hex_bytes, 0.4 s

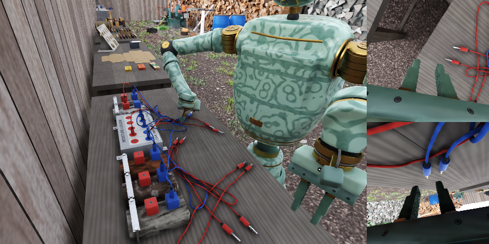R 42 532 1028, 12 64 76, -99 -1 17, 30. L 248 369 272, -13 99 -11, -63 1 77, 28. Base. Camera 578, 0 51 86, 100 0 0

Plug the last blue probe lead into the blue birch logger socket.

8BA800655800800800BAA800800800800800800BDB800800800
